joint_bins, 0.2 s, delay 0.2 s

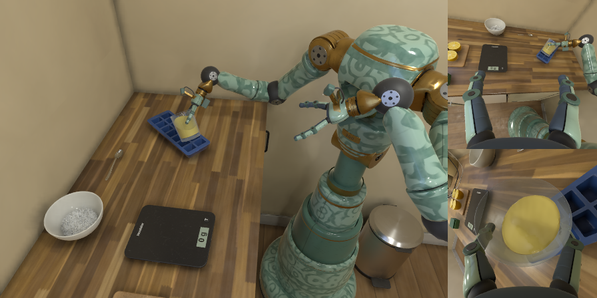R joints 1 34 37 97 61 -75 95, 379 -427 118, 74 17 -65, -28 -81 -52, 69, tips 0 -39 98, 0 40 97. L joints 64 34 -34 136 -109 83 -54, 339 4 363, 46 -71 -53, -78 -61 14, 83, tips 0 50 96, 0 -49 97. Torso joints 511. Camera 778 318 757, -44 -59 -68, -80 60 0

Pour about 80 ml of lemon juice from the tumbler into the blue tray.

128 128 128 128 128 128 128 165 128 128 128 128 128 128 128 128 128 128 128 128 128 255 128 128 128 128 128 128 128
